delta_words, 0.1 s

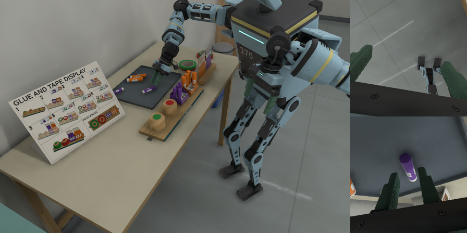R -141 785 1258, -49 79 -36, 60 1 -80, 30. L 277 547 735, -18 98 -10, -35 3 93, 110. Base. Camera 833, -2 64 77, 100 3 0

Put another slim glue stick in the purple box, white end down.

R left 2 down 15 near 3 tipnear 1 tipleft 2 L right 0 B500500500
